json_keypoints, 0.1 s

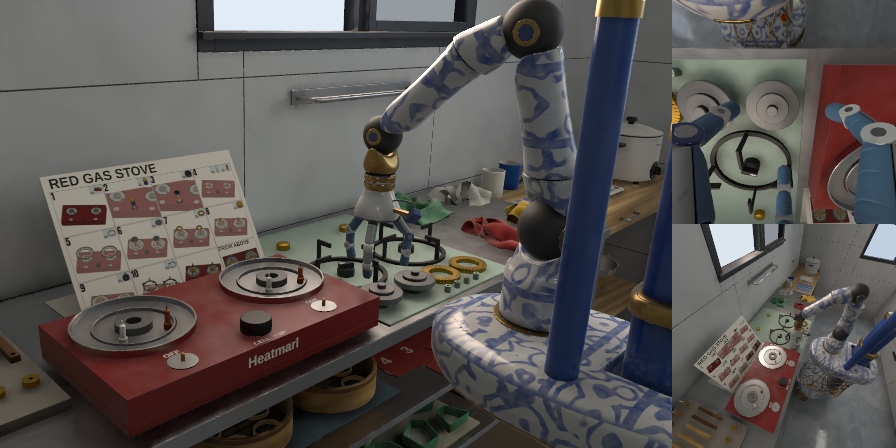R 364 109 102, 0 2 -100, 51 86 2, 106, tips 0 -63 147, 52 30 147, -52 30 147. Base. Camera -425 1045 576, 66 -69 -31, -71 -70 4
{"arm": {"points": [363.7, 106.7, 222.2, 331.9, 54.6, 101.2, 395.7, 163.2, 103.2], "thumb": [0.0, -63.0, 147.2], "index": [51.7, 29.9, 146.6], "middle": [-52.2, 30.1, 146.9]}, "base": [0.0, 0.0, 0.000]}

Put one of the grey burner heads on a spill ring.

{"arm": {"points": [355.9, 93.2, 207.9, 329.7, 50.8, 87.4, 381.0, 139.0, 88.4], "thumb": [0.0, -59.4, 147.2], "index": [43.4, 24.6, 146.2], "middle": [-42.8, 24.7, 146.4]}, "base": [0.0, 0.1, 0.000]}
